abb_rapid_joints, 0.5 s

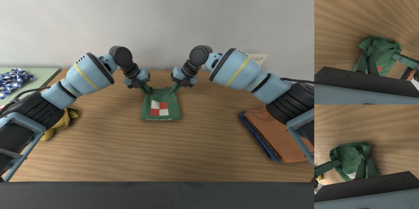R joints 110 27 -77 76 95 -77 45, 607 -82 835, -2 41 -91, 3 -91 -41, 6. L joints 103 22 -65 78 84 -83 52, 600 50 838, 1 -42 -91, 3 -91 42, 7. Torso joints 331. Base. Head 0 52. Camera 214 0 1224, 62 0 -79, 0 -100 0
T_ROB_R: MoveAbsJ [110.1,26.7,-76.7,76.1,94.9,-77.5,44.6], vmax, fine, tool0;
T_ROB_R: g_MoveTo 6.2;
T_ROB_L: MoveAbsJ [102.8,21.8,-64.7,78.3,83.5,-83.2,52.5], vmax, fine, tool0;
T_ROB_L: g_MoveTo 7.3;
Set_torso [331.0];
Set_base [0.0,0.0,0.0];
Set_head [0.1,51.9];

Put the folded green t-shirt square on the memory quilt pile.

T_ROB_R: MoveAbsJ [108.6,30.1,-72.0,79.3,99.2,-76.1,43.4], vmax, fine, tool0;
T_ROB_R: g_MoveTo 6.5;
T_ROB_L: MoveAbsJ [101.1,25.0,-59.8,82.5,87.5,-81.3,52.7], vmax, fine, tool0;
T_ROB_L: g_MoveTo 6.4;
Set_base [0.1,0.0,0.0];
Set_head [0.2,51.9];
